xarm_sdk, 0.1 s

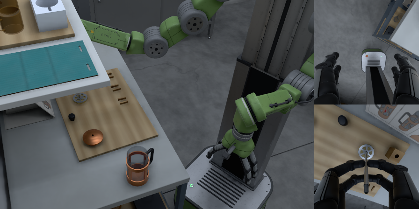R 465 -557 958, 1 -1 -100, 2 -100 1, 2, tips 19 -9 130, 18 8 130, -18 6 129, -18 -6 129. L 435 144 987, 1 -2 -100, -2 -100 1, 126, tips 18 74 147, 18 -74 147, -18 -74 147, -18 74 147. Base. Camera 1134 372 1901, -57 -44 -69, -65 76 4
right.set_servo_cartesian([464.9, -557.2, 957.7, 179.6, -0.6, 1.3])
right.set_gripper_position(12)
right.move_thumb(18.5, -9.3, 130.1)
right.move_index(18.4, 8.4, 130.1)
right.move_middle(-18.4, 6.3, 129.2)
right.move_ring(-18.4, -6.2, 129.3)
left.set_servo_cartesian([435.0, 143.7, 986.7, 179.1, -0.8, -0.9])
left.set_gripper_position(850)
left.move_thumb(18.4, 74.0, 146.6)
left.move_index(18.4, -74.1, 146.5)
left.move_middle(-18.4, -74.1, 146.5)
left.move_ring(-18.4, 74.1, 146.5)
base.move(0.0, 0.0, 0.0)

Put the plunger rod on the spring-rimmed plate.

right.set_servo_cartesian([465.0, -557.4, 957.4, 179.6, -0.5, 1.3])
right.set_gripper_position(40)
right.move_thumb(18.5, -11.7, 130.1)
right.move_index(18.4, 9.9, 129.9)
right.move_middle(-18.4, 9.8, 129.3)
right.move_ring(-18.4, -9.7, 129.4)
left.set_servo_cartesian([435.2, 143.6, 986.6, 179.1, -0.8, -0.9])
base.move(-0.1, 0.0, 0.0)
